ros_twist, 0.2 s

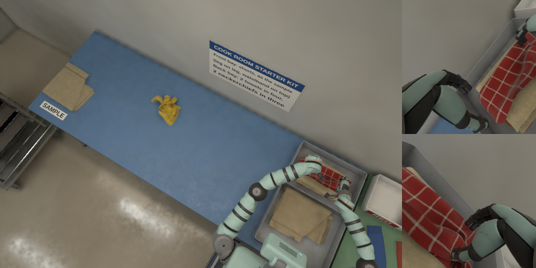R 742 -158 102, 22 1 -97, 97 3 23, 47, tips 13 9 105, 18 69 105, 3 69 105. L 724 35 193, -14 -1 -99, -98 11 14, 58, tips 13 -4 104, 17 -74 105, 4 -74 105. Base. Camera 113 296 1707, 28 20 -94, 54 -84 -2

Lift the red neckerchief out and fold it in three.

right_twist: {linear: {x: 0.003, y: 0.005, z: -0.013}, angular: {x: 0.00, y: 0.00, z: 0.00}}
right_gripper: {position: 0.047}
right_thumb: {thumb_x: 0.000, thumb_y: 0.000, thumb_z: 0.000}
right_index: {index_x: 0.000, index_y: 0.000, index_z: 0.000}
right_middle: {middle_x: 0.000, middle_y: 0.000, middle_z: 0.000}
left_twist: {linear: {x: 0.000, y: 0.000, z: 0.000}, angular: {x: 0.00, y: 0.00, z: 0.00}}
left_gripper: {position: 0.058}
left_thumb: {thumb_x: 0.000, thumb_y: 0.000, thumb_z: 0.000}
left_index: {index_x: 0.000, index_y: 0.000, index_z: 0.000}
left_middle: {middle_x: 0.000, middle_y: 0.000, middle_z: 0.000}
cmd_vel: {linear: {x: 0.000, y: 0.000}, angular: {z: 0.00}}
